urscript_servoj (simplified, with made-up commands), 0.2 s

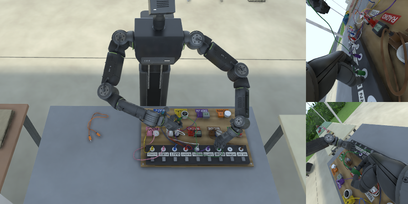R joints 61 18 -66 81 100 -63 47, 467 108 234, -72 56 -41, 69 54 -48, 3, tips 14 28 90, 15 48 91, 5 37 53, -9 36 47, -18 35 43. L joints 48 58 -67 68 121 -48 -102, 552 352 62, 32 0 -95, -19 98 -7, 15, tips 13 -20 104, 12 -59 105, 5 -36 58, -8 -34 52, -18 -33 47. Torso joints 813. Base. Camera 1261 -97 1436, -61 4 -79, 4 100 3
right: servoj([1.0662, 0.3085, -1.1601, 1.4187, 1.7488, -1.0966, 0.8142])
right: rq_move(247)
right: set_thumb([0.014, 0.028, 0.090])
right: set_index([0.015, 0.048, 0.091])
right: set_middle([0.005, 0.037, 0.053])
right: set_ring([-0.009, 0.036, 0.047])
right: set_little([-0.018, 0.035, 0.043])
left: servoj([0.8354, 1.0172, -1.1674, 1.1846, 2.1184, -0.8335, -1.7800])
left: rq_move(207)
left: set_thumb([0.013, -0.020, 0.104])
left: set_index([0.012, -0.059, 0.105])
left: set_middle([0.005, -0.036, 0.058])
left: set_ring([-0.008, -0.034, 0.052])
left: set_little([-0.018, -0.033, 0.047])
set_torso([0.813])
set_base([0.000, 0.000, 0.0000])

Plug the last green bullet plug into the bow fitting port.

right: servoj([1.0658, 0.3089, -1.1600, 1.4195, 1.7487, -1.0960, 0.8142])
right: rq_move(255)
right: set_thumb([0.015, 0.034, 0.088])
right: set_index([0.016, 0.042, 0.088])
right: set_ring([-0.009, 0.036, 0.046])
left: servoj([0.8532, 1.0441, -1.1694, 1.2314, 2.1029, -0.8367, -1.7375])
left: set_middle([0.005, -0.036, 0.060])
left: set_ring([-0.008, -0.034, 0.053])
left: set_little([-0.018, -0.033, 0.049])
set_base([0.000, 0.000, -0.0001])
